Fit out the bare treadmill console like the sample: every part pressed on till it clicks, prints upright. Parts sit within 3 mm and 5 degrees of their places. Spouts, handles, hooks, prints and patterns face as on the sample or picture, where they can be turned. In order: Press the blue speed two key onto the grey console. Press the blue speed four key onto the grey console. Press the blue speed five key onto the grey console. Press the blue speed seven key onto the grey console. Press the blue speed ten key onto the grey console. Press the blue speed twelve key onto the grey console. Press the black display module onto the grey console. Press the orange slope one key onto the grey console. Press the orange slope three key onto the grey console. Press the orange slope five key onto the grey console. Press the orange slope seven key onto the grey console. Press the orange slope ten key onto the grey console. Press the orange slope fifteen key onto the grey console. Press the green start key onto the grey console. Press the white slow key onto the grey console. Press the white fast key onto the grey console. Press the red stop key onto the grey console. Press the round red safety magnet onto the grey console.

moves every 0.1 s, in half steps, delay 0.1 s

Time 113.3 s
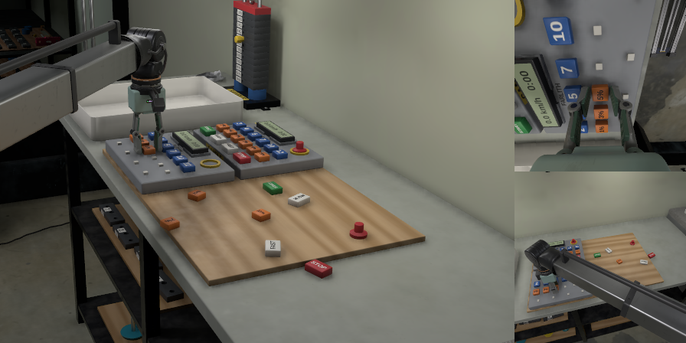C521 R443639647500600500410500457035e436583623

R501448496
R505448479
R511466454500496500508
R521486420500492500500
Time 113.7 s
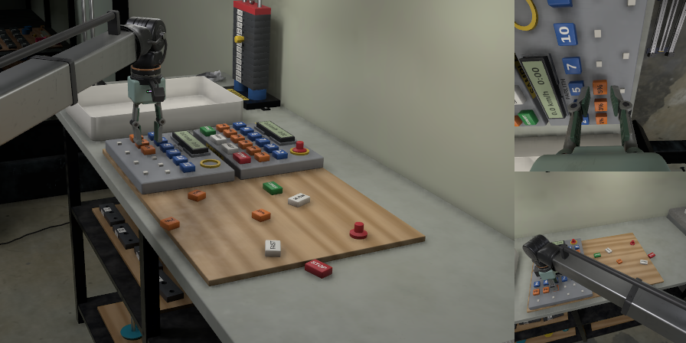C521 R444632645500600500410500456035e436577621

R526498391500490500500
R530498372500488500500
R533500364500486500500
R535500364500486500500
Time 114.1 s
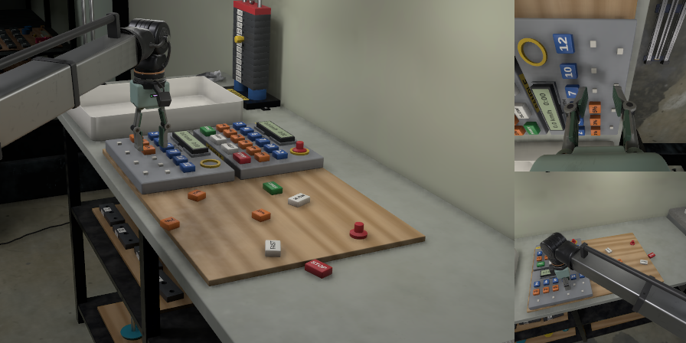C521 R449632624500600500413500450043e440576603

R535500364500486500500
R534500362500486500500
R534500362500486500500
R534500362500486500500
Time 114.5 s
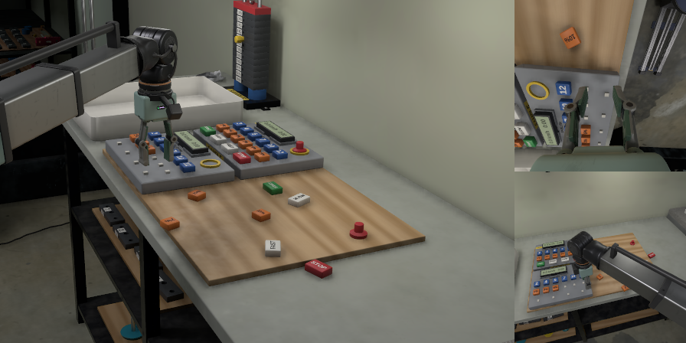C521 R454632605500600501417500444043e444577582

R534500362498488498500
R534504362498488498500
R535508364498488498500
R530520374500488500500
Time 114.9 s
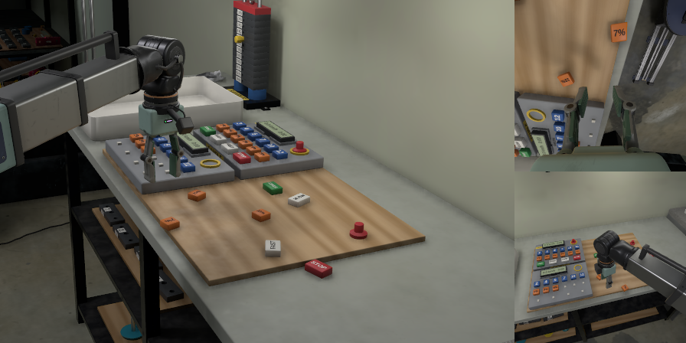C521 R460632583500600500421500439043e448577562

R526532389500488500500
R520538414500490500500
R515536439
R509526464498496500500
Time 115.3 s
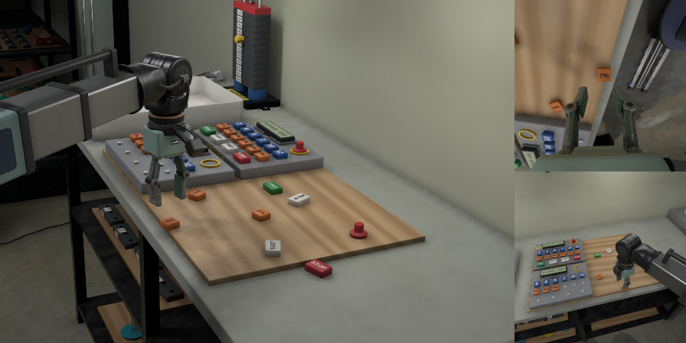C521 R464638567500600501425500434043e450582547

hold
hold
hold
hold
R500514500500498500500
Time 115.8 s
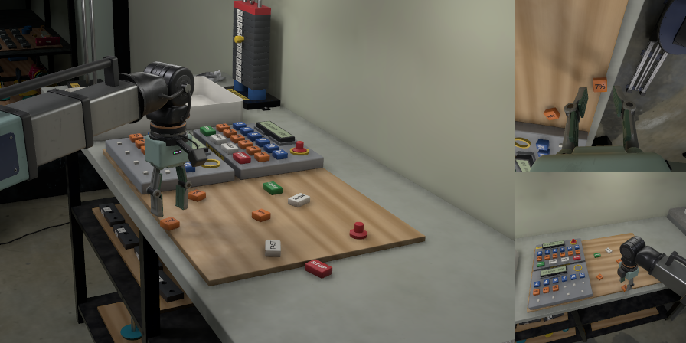C521 R465639566500600500425500433043e451583545

R500528500
R500538500
R500538500
R500528500
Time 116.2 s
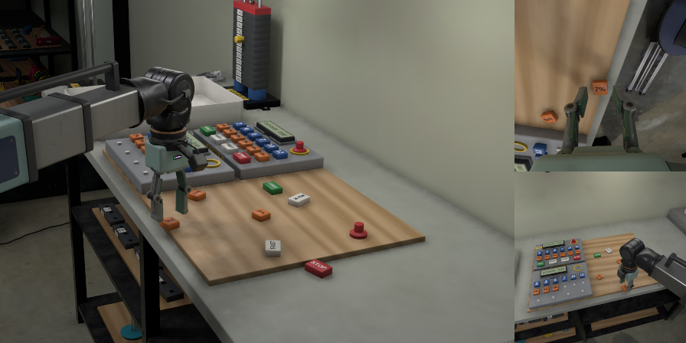C521 R465643566500600500426500433043e451587545

R500516500500500500460
R500506500500500500460
R500502500500500500460
R500502500500500500465
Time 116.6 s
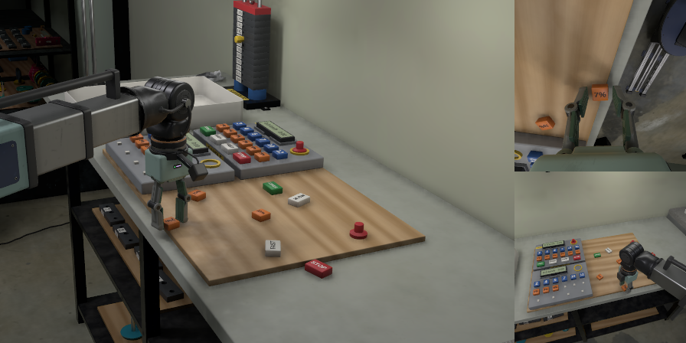C521 R465646566500600500426500433027e451589545

hold
hold
R500496500
R500472500
R501444504500498500500
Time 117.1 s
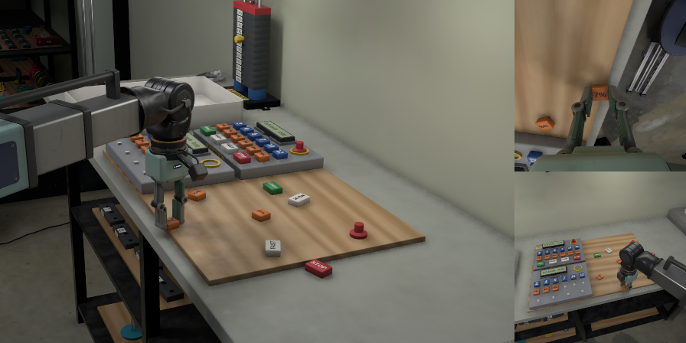C521 R465645566500600500426500433026e451588545

R495422521500488500500
R491420546500476500500
R482438582500460500500
R476462609500446500500
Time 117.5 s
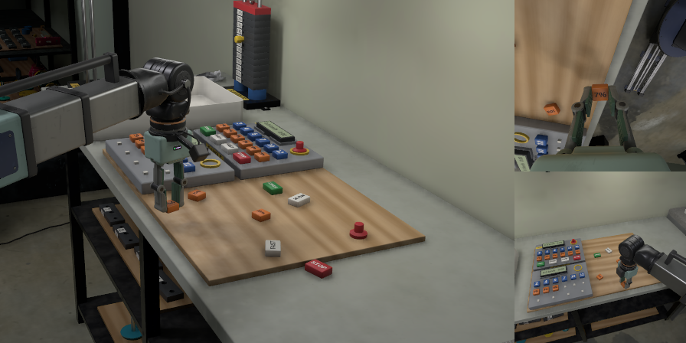C521 R464634570500600500431500428026e450578551

R471482630500436500500
R470494638500432500500
R470498640502430500500
R470500640502430500500
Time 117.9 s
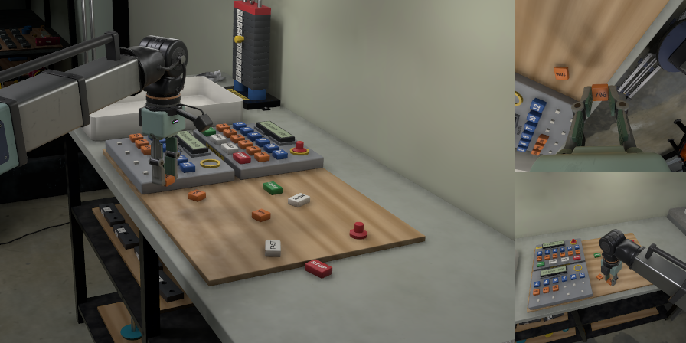C521 R459631589500600499459500409026e447576570

R470500640502430500500
R468500640500430500500
R468500640500430500500
R470500638500430500500
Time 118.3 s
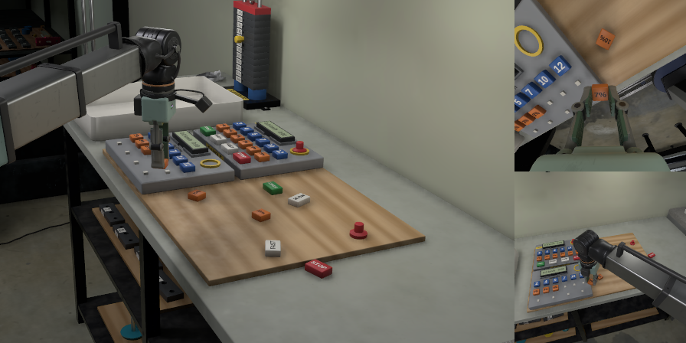C521 R454631611500600500496500400026e443576591

R472500627500434502500
R474500613500440502500
R481508588500452502500
R485514563502464500500
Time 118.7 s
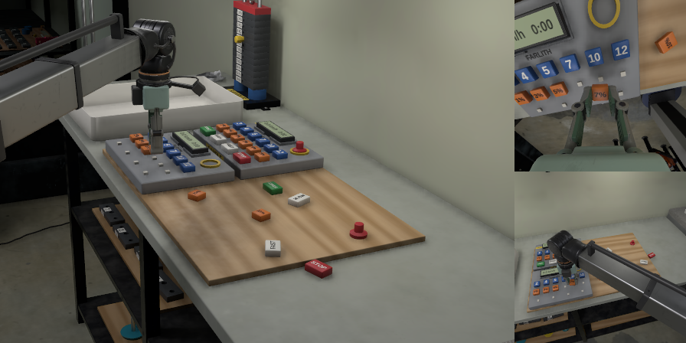C521 R449631633500600499534500406026e441576609

R491514536502478500500
hold
hold
hold
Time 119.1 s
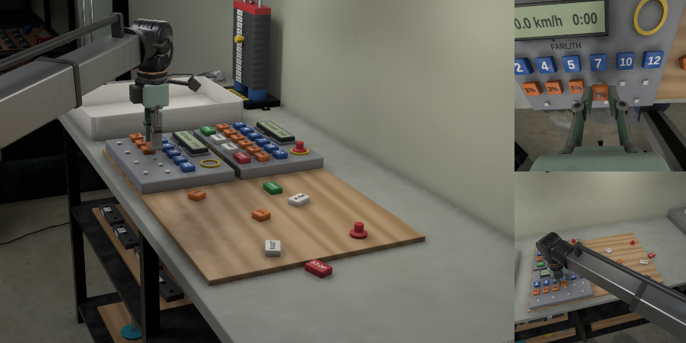C521 R448633637500600500543500410026e440577613

hold
R500512500
R502522500
R502528500
R502528500
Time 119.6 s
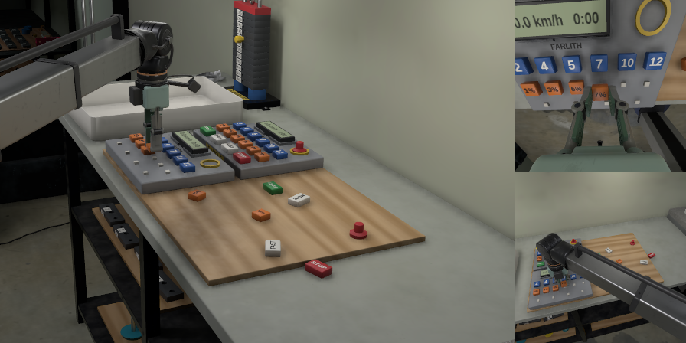C521 R448635637500600500543500410026e440580613

R500524500
R500522500
R500520500
R500520500
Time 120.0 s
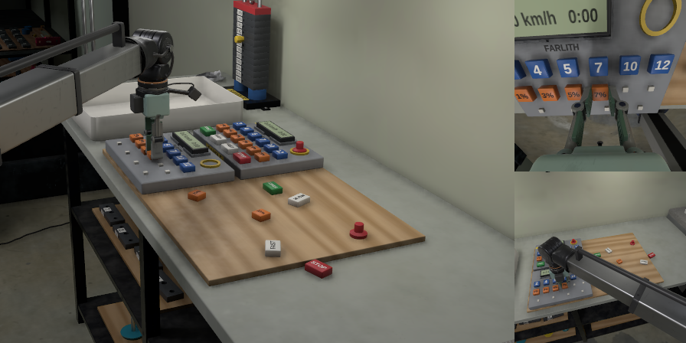C521 R448639637500600500543500410026e440583613

R500518500
hold
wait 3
R500508500
R500500500
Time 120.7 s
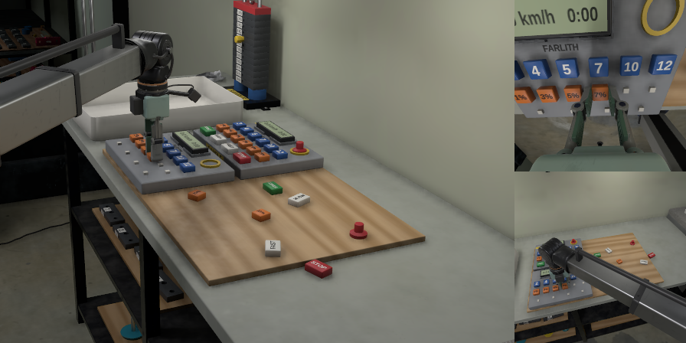C521 R448639637500600500543500410026e440583614

R500498500
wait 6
R500500500
R500502500500498500510
R500502500500498500508
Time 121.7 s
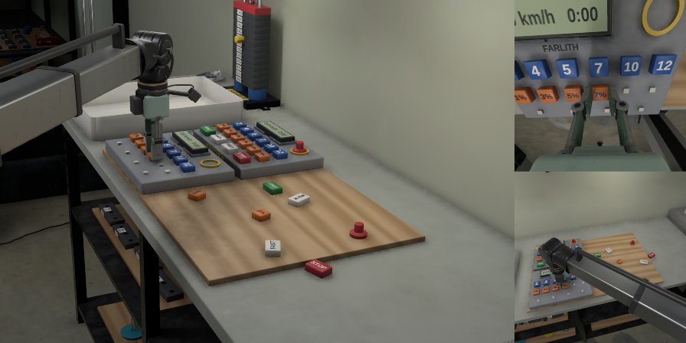C521 R448639637500600500543500410026e440583613

hold
R500502500500500500500
R500498500
R500472500
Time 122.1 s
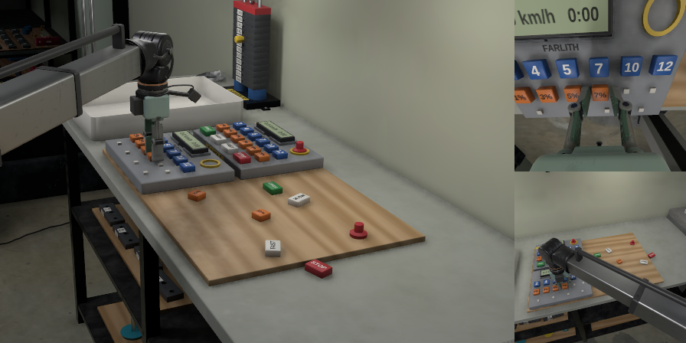C521 R448639637500600500543500410034e440583613

R502448498
R512448484500494500500
R525466464500486500509
R544488439500476500500
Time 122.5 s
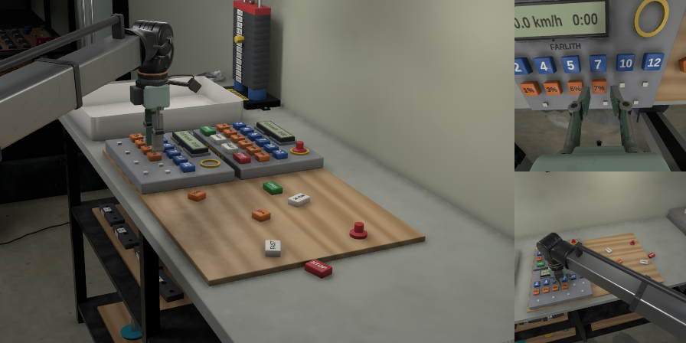C521 R449632635500600500546500411034e441577612

R557498417500470500500
R567498403500464500500
R572500396500462500500
R571502395500460500500
